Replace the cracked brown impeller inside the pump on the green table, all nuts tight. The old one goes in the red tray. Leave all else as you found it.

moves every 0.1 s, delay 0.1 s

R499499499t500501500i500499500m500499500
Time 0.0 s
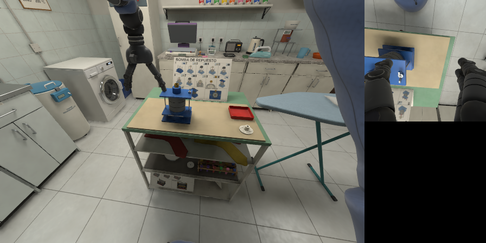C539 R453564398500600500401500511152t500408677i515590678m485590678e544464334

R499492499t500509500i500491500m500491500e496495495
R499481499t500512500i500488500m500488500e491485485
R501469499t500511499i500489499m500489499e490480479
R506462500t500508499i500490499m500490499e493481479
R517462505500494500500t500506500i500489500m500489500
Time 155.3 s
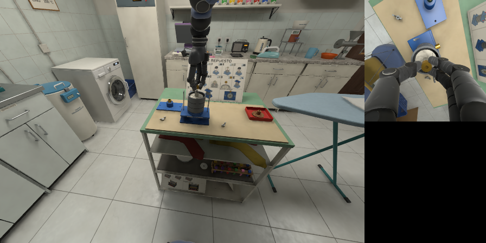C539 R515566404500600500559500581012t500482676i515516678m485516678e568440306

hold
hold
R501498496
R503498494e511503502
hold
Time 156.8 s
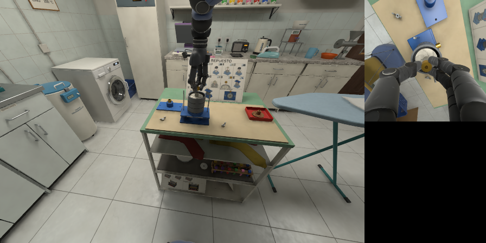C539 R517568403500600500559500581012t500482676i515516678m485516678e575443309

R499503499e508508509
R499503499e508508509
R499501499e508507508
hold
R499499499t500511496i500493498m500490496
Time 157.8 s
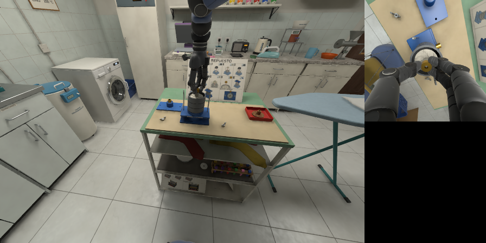C539 R517570403500600500564500577012t500481677i515516678m485517679e581448314

R499500500500551500500m500490496
R499499500500553499500t500512495i500492497m500489495
R499499500500554499500t500513495i500492497m500488496
R499499500501554500500m500489496e512516514
R499499499501553500500
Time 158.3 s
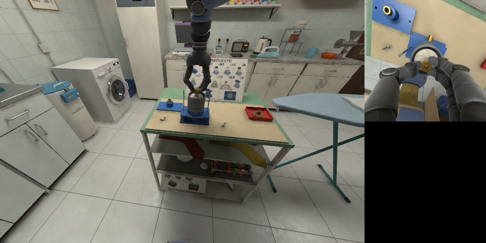C539 R516570404500600500600500494012t500481677i515516678m485516678e589457321

R500499499500551499500
R500499499499552499500
R500499499500551499500e508516512
R500499499500551500500
R500499499500551500500e508515511
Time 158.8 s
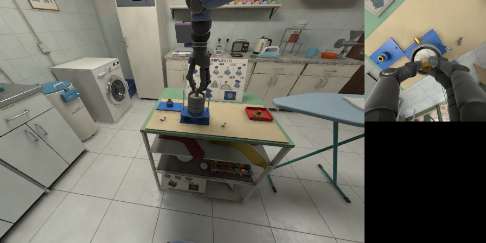C539 R517570404500600500553500415012t500481677i515516678m485516678e595464327

R501499499500551499500
R500499498500551499500
R500499498500551499500
R501499498500552499500e506513509
R501499498500551499500
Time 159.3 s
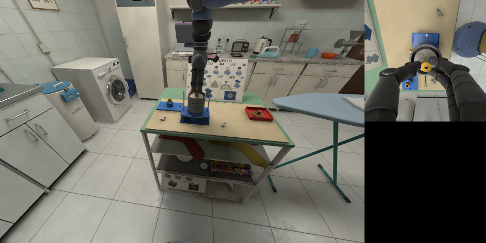C539 R517570404500600500453500412012t500481677i515516678m485516678e599471332

R500499497500548500500
R500499497500547500500e503507504
R500499497500546499500e500502501
R500499497500544499500e496494497
R500499497500545500500e498496498
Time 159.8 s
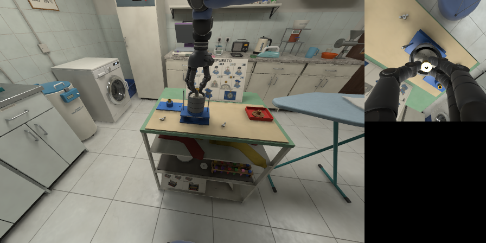C539 R517570404500600500405500470012t500482677i515516678m485516678e600473333

R499499497500545500500
R499499497500545500500e502507505
R499499497500545499500e497497499
R499499497500547499500e497499500
R498499498500547499500
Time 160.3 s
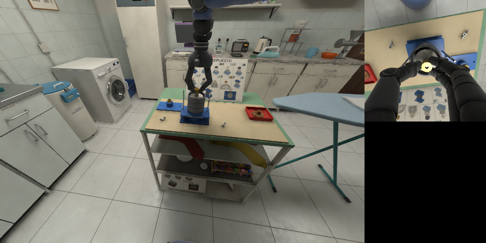C539 R517570403500600500414500551012t500483676i515517678m485517679e600473332

R498499498500546500500e500502502
R498499498500545500500e498496499
R498499498500542500500t500507498i500495499m500493498e497496498
R499499499500535500500t500501500i500499500m500499500e494492495
R499499499500525500500t500499500i500501500m500501500e493488493
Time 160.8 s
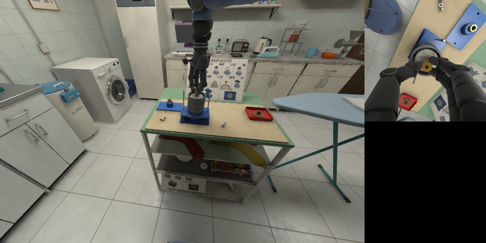C539 R517570403500600500484500599013t500482677i515517678m485517679e600471331

R499499499500513499500t500498500i500503500m500503500
Rt500496499i500504499m500503499
Rt500493499i500507499m500507499
R499499499t500493500i500508500
R499499498500498500500i500505500
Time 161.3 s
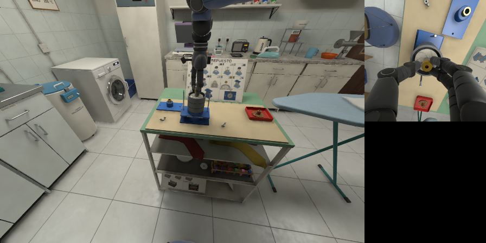C539 R517571403500600499495501600025t500476676i515523678m485523678e598469330

R499499499500489500500i500501500m500501500e496493495
R499498499500478500500
R498497499500464500500e493488492
R499499500500455501500
R500499500500450501500e492487491
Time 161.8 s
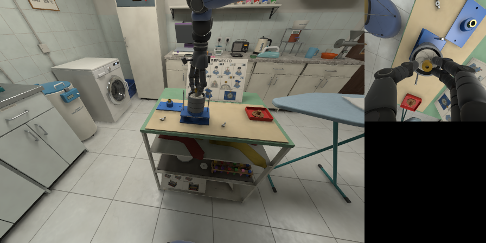C539 R517570403500600499456501590030t500473677i515526678m485526678e595464327

R500499500500450500500
R500498500500449500500e489487490
R499499500500449500500
R499499500500449500500e488487491
R499499500500449500500
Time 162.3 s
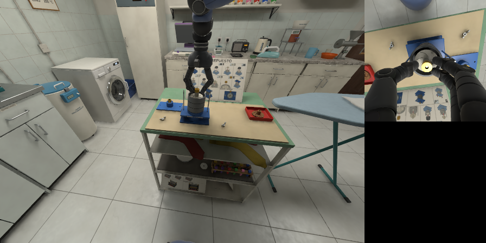C539 R517570404500600499402500518030t500473677i515526678m485526678e589456321

R499498500500449501500e486487490
R498499501500448501500
R498498501500447500500
R498499500501447500500e482487490
R498499500501447500500
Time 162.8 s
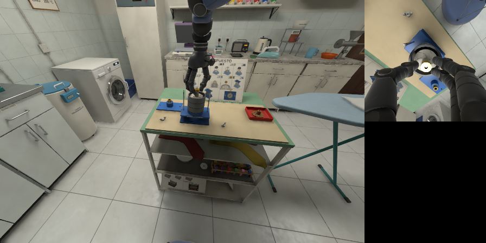C539 R517571404501600499429500429030t500473677i515526678m485526678e580449315

R498498499500447500500e481488489
R497499500500447500500
R497499500500446500500e479489489
R498499499500445500500
R498498498500446501500
